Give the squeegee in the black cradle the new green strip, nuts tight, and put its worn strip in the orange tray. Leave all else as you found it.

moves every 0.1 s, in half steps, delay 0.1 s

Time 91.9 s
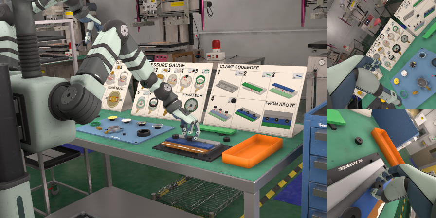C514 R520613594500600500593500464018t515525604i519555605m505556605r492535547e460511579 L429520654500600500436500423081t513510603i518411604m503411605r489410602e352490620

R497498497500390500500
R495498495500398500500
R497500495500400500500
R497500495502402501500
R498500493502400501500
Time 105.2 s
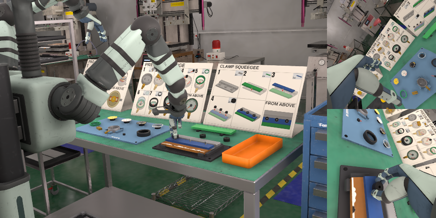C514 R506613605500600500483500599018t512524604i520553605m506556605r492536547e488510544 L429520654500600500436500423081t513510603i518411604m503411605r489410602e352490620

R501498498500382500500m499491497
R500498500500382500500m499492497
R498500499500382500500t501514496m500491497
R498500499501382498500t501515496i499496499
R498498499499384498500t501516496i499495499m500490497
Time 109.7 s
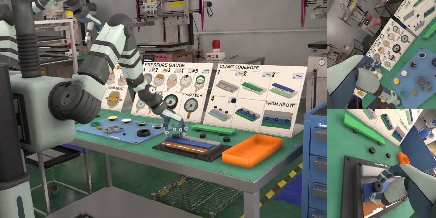C514 R506613605500600500600500498035t513516604i520563605m506563605r492534555e466506570 L429520655500600500436500423081t513510603i518411604m503411605r489410602e352490620

R500500500500618500500
R501500498500620500500
R501500498500616500500
R501500496500616500500
R499500496500616500500
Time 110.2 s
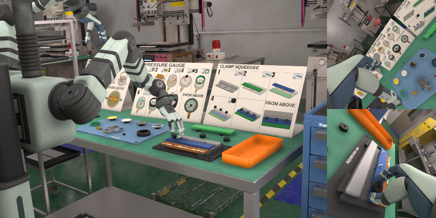C514 R507613605501600500544500410035t513516604i520563605m506563605r492534555e465521585 L429520655500600500436500423081t513510603i518411604m503411605r489410602e352490620

R499500496502616501500
R499500498502616501500e524572517
R499500498501616502500e538554498
R497500495501614502500e560526471
R498500493499612502500e580504443
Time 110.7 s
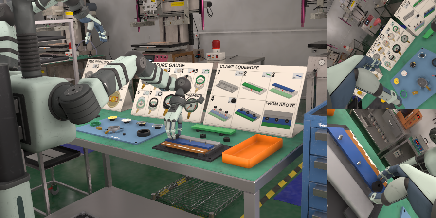C514 R507613605501600500440501420035t513516604i520563605m506563605r492534555e472539590 L429520655500600500436500423081t513510603i518411604m503411605r489410602e352490620

R498498493499576502500
R497496495500532500500
hold
hold
hold
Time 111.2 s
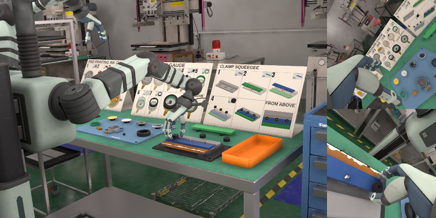C514 R507613604501600499411500455035t513516604i520563605m506563605r492534555e484539581 L429520654500600500436500423081t513510603i518411604m503411605r489410602e352490620

hold
Rt500503500i500497500m500497500e504498495
Rt500505500i500495500m500495500
R499498498502498501500i500495500m500495500
Rt500504500i500495500m500495500e503496497
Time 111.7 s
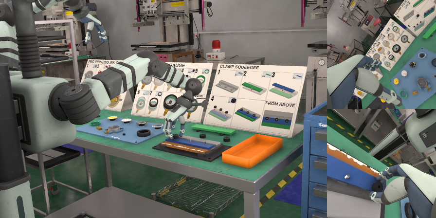C514 R507613604501600499411500454028t513519604i520560605m506559605r492534555e484539580 L429520654500600500436500423081t513510603i518411604m503411605r489410602e352490620

Rt500504500i500496500m500496500
R497500497500496500500t499500500i500499500m500499500
R497500497500484500500t500504499i499498500m500497499
R498498499500468500500t501512496i499495498m499494497r500500498
R498498499500434500500t502518494i499492497m499492496
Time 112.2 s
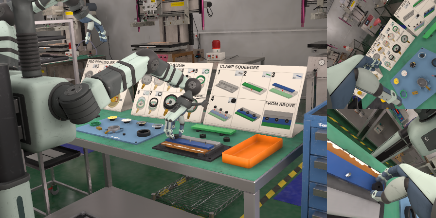C514 R507613604500600500416500447021t513522604i520555605m506556605r492534555e484537580 L429520654500600500436500423081t513510603i518411604m503411605r489410602e352490620

R498498499501400498500t501516495r500500497
R498496501501386498500t499514496m500492497
R496496501500382500500t499515495m500491497r500500498
R498496499500384500500r500500498
R498496499500384500500t498516495r500500498
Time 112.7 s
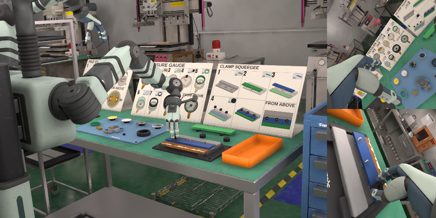C514 R507613605500600500493500400017t515524604i520553604m505555605r492534552e467529589 L429520655500600500436500423081t513510603i518411604m503411605r489410602e352490620

R496498499501382498500r500500498e450444486
R496498499501382498500e482444468
R496496499500380500500t497516495i499494499r500501498
R496498499500382500500
R496498499501382498500e496452453
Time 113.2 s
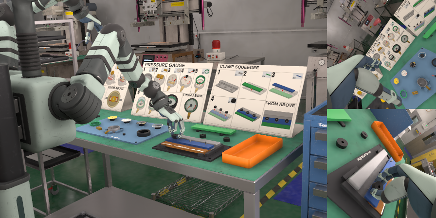C514 R507613605500600500585500448017t515524604i520553605m505555605r492535549e457514583 L429520655500600500436500423081t513510603i518411604m503411605r489410602e352490620

R495498496500382500500
R495498496500388500500t497514496m500492497r500501499
R497498497502396501500t496512496i499494498
R497498495502400501500
R497500495502404501500
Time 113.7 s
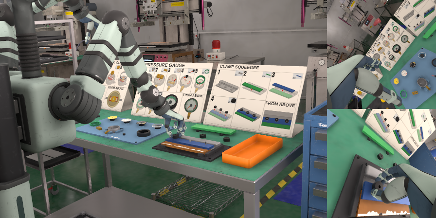C514 R506613605500600500589500546017t513525604i520553605m505556605r492536547e462504569 L429520655500600500436500423081t513510603i518411604m503411605r489410602e352490620

R497500495502404501500t498512496
R499498496500402500500t499513496
R499500496500398500500t499514496m501490497
R499500496502392501500i499494498
R501498498502386501500t500515495
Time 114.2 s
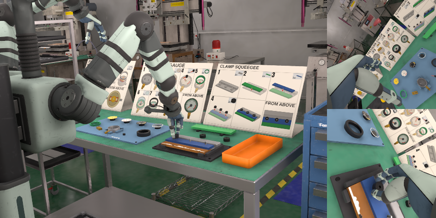C514 R505613605500600499518501598017t512524604i520553605m505556605r492536547e483506547 L429520654500600500436500423081t513510603i518411604m503411605r489410602e352490620

R501500498502382501500
R501498498502382501500t500514496i499496499m499491497
R501498498500382500500
R501500498501382498500t500513496m499492497
R500498500500384500500
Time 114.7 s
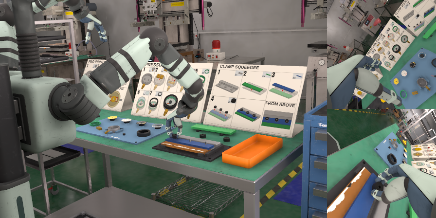C514 R506613604500600500421500561018t512524604i520553605m505556605r492536547e493519550 L430520654500600500436500423081t513510603i518411604m503411605r489410602e352490620

R500498500500384500500t500512497i499496499
R500500500500382500500
R499498502499382498500
R498498501499384498500
R498500501500386500500
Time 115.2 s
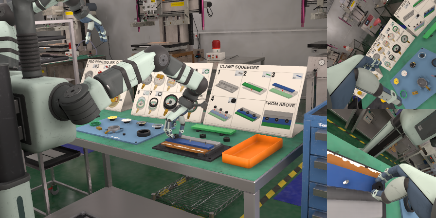C514 R507613604500600500409500458018t513524604i519553605m505556605r492536547e493533567 L430520654500600500436500423081t513510603i518411604m503411605r489410602e352490620

R498500501500392500500m500493498e447518570
R498500501499402498500t499511497i500497499e427508575
R496498501499424498500
R496498501500462500500m500494498
Rt498510497i499497499
